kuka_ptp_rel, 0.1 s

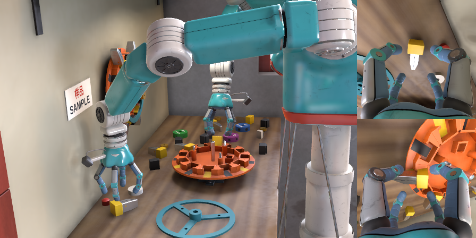R joints 85 59 -121 121 71 -27 37, 336 -206 100, 1 32 -95, 70 67 23, 63, tips 0 -38 123, 39 0 123, 0 38 123, -38 0 123. L joints 84 26 -119 59 -64 49 50, 541 187 64, 0 0 -100, 98 18 0, 67, tips 0 40 124, 41 0 123, 0 -40 123, -41 0 123. Torso joints 577. Base. Camera 98 1233 592, 24 -93 -29, -97 -24 -5

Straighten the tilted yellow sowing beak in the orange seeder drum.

R: PTP_REL {A1 -1.08, A2 -0.56, A3 0.31, A4 -0.85, A5 -0.70, A6 0.75, A7 0.02}
R: GRIP(63.2)
L: PTP_REL {A1 -0.04, A2 0.02, A3 0.02, A4 -0.05, A5 0.02, A6 0.01, A7 -0.08}
